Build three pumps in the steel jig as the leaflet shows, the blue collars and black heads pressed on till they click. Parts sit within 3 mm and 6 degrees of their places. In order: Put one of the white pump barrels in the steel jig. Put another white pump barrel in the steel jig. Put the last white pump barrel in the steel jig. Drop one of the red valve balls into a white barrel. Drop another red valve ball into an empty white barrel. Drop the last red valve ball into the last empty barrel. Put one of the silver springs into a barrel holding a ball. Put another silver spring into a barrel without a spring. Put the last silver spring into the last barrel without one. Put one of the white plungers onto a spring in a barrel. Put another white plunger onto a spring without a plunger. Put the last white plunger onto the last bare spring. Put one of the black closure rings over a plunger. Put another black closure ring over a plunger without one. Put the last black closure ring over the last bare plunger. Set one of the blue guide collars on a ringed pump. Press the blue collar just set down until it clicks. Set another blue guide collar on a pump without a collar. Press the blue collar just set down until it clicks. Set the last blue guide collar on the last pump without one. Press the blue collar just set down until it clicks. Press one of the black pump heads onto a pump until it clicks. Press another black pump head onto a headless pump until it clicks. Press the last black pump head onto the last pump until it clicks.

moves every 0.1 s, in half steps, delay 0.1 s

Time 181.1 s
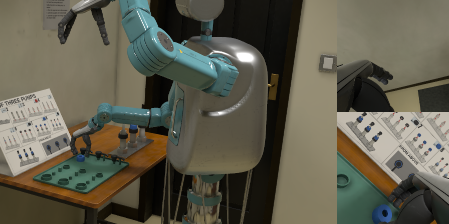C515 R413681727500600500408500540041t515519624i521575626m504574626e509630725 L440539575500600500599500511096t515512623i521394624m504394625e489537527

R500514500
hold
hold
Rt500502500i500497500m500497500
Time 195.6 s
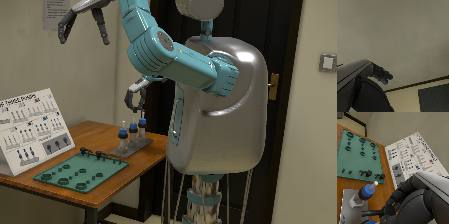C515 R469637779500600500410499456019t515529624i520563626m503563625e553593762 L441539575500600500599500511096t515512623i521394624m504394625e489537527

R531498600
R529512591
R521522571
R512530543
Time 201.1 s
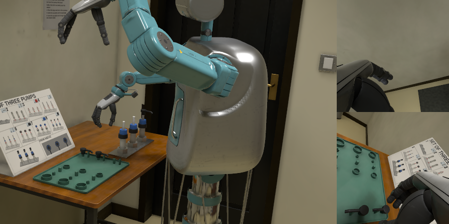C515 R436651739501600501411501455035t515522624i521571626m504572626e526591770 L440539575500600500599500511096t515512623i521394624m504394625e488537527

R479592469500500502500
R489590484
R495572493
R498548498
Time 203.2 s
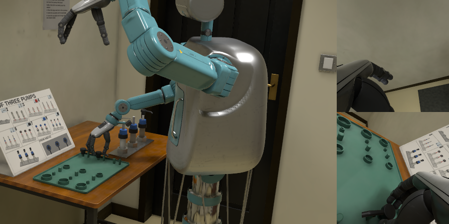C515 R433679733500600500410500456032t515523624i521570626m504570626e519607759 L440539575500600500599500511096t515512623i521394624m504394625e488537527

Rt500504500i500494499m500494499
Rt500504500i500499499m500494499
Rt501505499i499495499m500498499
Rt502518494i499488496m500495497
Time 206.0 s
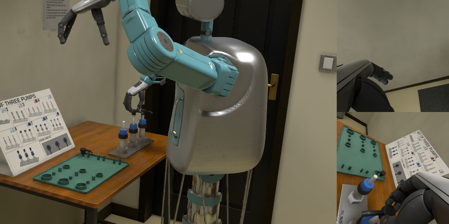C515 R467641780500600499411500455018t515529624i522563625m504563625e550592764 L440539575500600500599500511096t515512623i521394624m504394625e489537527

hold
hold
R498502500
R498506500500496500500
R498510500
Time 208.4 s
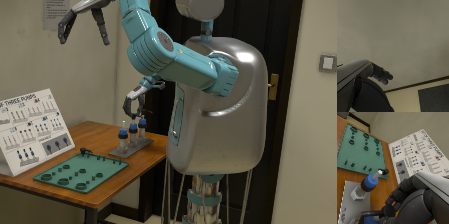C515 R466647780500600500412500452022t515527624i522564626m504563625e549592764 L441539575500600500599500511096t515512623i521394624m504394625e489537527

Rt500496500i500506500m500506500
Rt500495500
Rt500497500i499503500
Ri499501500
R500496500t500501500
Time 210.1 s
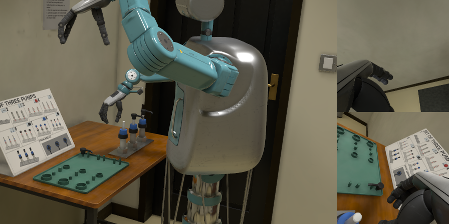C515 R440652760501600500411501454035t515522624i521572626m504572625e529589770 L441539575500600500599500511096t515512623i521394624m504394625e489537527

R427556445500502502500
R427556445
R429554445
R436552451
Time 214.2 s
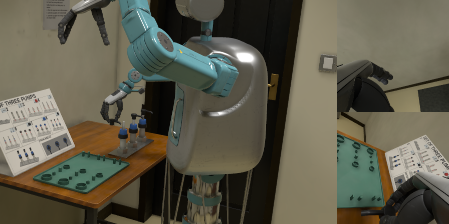C515 R446645752499600500410499456018t515529624i521563626m504562625e535589769 L441539575500600500599500511096t515512623i521394624m504394625e488537527

R558478526500500498500
R537500518
R517506509
R506504503
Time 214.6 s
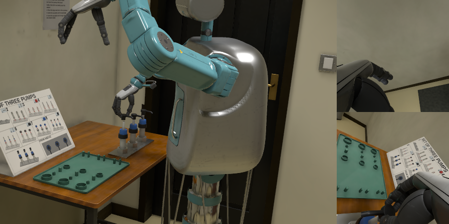C515 R456641757500600500410500456018t515529624i522563626m504562625e547591765 L441539575500600500599500511096t515512623i521394624m504394625e488537527

hold
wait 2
R498504502500498500500
R498506502500496500500
R498508502500494500500
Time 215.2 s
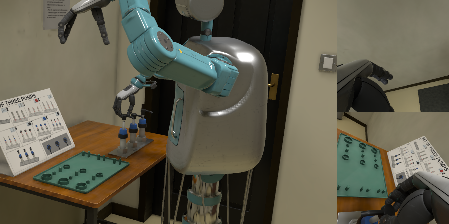C515 R457642757500600500410500456018t515529624i522563626m504562625e548591765 L440539575500600500599500511096t515512623i521394624m504394625e488537527

R498510502
R498514500
R500518500
R500520500
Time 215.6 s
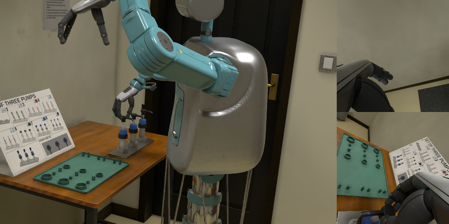C515 R456644757500600500412500453018t515529624i522563626m504562625e547591765 L440539575500600500599500511096t515512623i521394624m504394625e488537527

R502524500
R502528500
R502532500
R502524502
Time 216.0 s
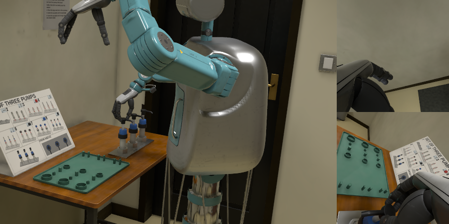C515 R456647757499600500412500453018t515529624i522563626m504562625e546592765 L441539574500600500599500511096t515512623i521394624m504394625e488537527

hold
hold
R506516503
R506510501
R504506501
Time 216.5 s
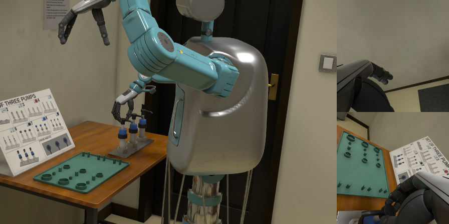C515 R456647757499600500412499453018t515529624i522562626m504562625e546592765 L441539574500600500599500511096t515512623i521394624m504394625e488537527

R502502502t502523492i498483494m500493497
R502502502t501508498i499494498m500497499
Rt500499500i500501500m500501500
Rt500499500
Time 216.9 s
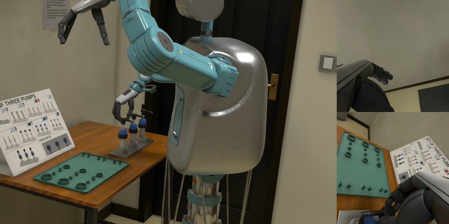C515 R456647757500600500412500453019t515529624i522563626m504562625e546592765 L441539575500600500599500511096t515512623i521394624m504394625e488537527

Rt500499500i500502500m500502500
Rt500499500i500502500m500502500
R500500500t500495500i500507500m500506500
hold
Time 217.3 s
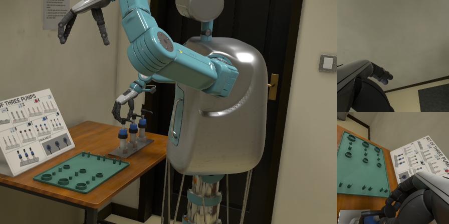C515 R456647757500600500412500453023t515526624i522565626m504564625e547592765 L441539575500600500599500511096t515512623i521394624m504394625e488537527

Rt500498500i499504499
hold
R500498500t500498500i499502499m500503500
R500482500t500493500i500508500m500509500
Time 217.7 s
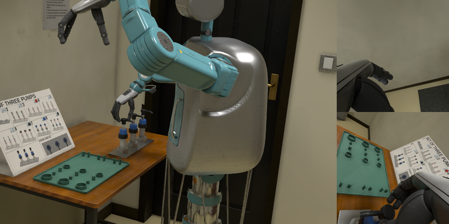C515 R456647757500600500412500453033t515523624i521571625m504570625e547592765 L440539575500600500599500511096t515512623i521394624m504394625e488537527

R500462498t500489500i500511500m500512500
R505436493
R511416486
R522418470e516506491
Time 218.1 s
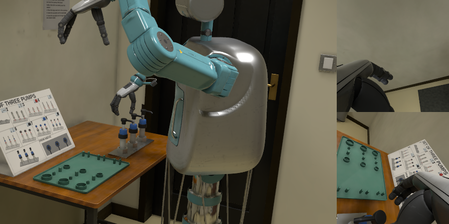C515 R457636756500600500412500453054t515513624i521581625m504581625e547590765 L440539575500600500599500511096t515512623i521394624m504394625e488537527

R533430456
R530450459
R522470470
R511486486
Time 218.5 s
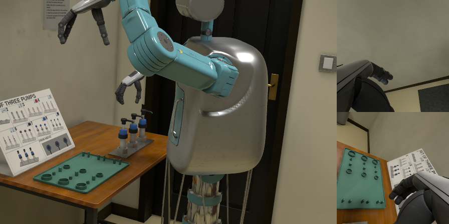C515 R463623748500600500412500453055t515512624i521582625m504582625e552591763 L441539575500600500599500511096t515512623i521394624m504394625e488537527

hold
hold
hold
E492502
E468506
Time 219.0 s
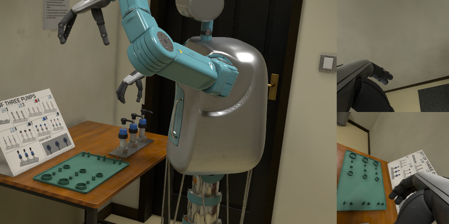C515 R464622747500600500412500453055t515512624i521582625m504582625e552591763 L440539575500600500599500511096t515512623i521394624m504394625e488537527

E436511
E410516
E401517
E414515
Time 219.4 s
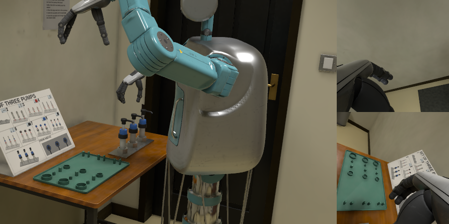C515 R463622747500600500412500453055t515512624i521582625m504582625e552591763 L440539575500600500599500511096t515512623i521394624m504394625e489537527

E443510
hold
hold
hold
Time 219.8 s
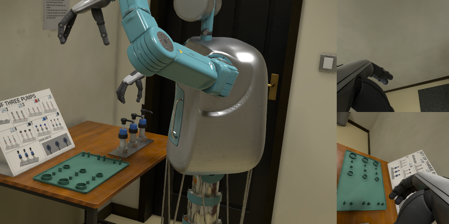C515 R463622747500600500412500453055t515512624i521582625m504582625e552591763 L440539575500600500599500511096t515512623i521394624m504394625e488537527

hold
hold
hold
hold
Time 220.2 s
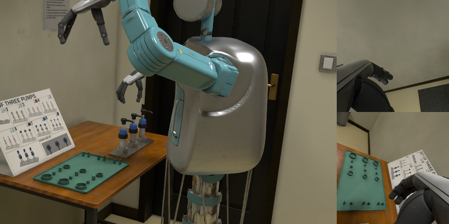C515 R463622747500600500412500453055t515512624i521582625m504582625e552591763 L440539575500600500599500511096t515512623i521394624m504394625e488537527

hold
hold
hold
hold
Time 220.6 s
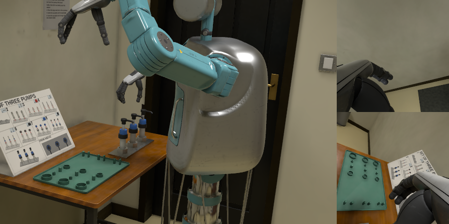C515 R463622747500600500412500453055t515512624i521582625m504582625e552591763 L440539575500600500599500511096t515512623i521394624m504394625e488537527

done
